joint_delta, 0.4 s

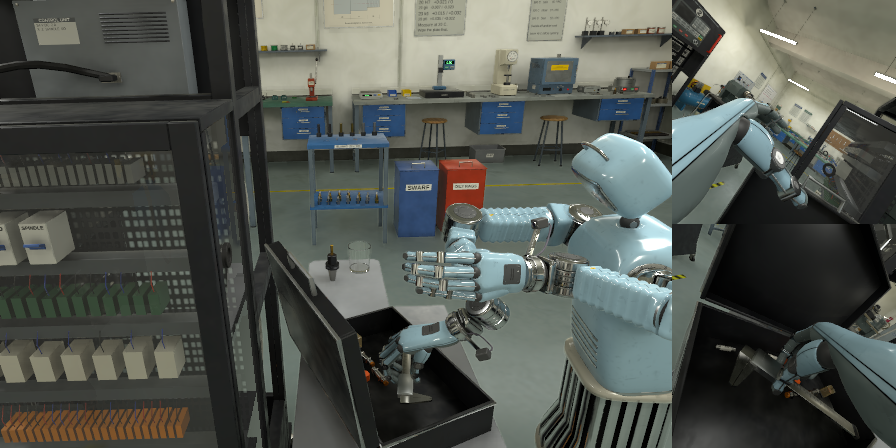R joints 101 18 -88 97 -133 91 -72, 531 133 111, -1 -5 -100, 100 -8 -1, 29, tips 16 68 126, 25 114 127, 7 114 128, -11 107 122, -28 110 106. L joints -67 116 89 144 12 -80 171, 507 247 460, 84 -52 -16, -55 -78 -31, 108, tips 16 -23 126, 25 -155 127, 7 -155 127, -11 -156 122, -28 -156 103. Torso joints 353. Camera 593 987 817, 10 -93 -37, -100 -10 -2

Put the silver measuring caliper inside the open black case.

R462498471505450469540485t501513497i499488498m500492498r500501500l500500500 L500499500501500500500500
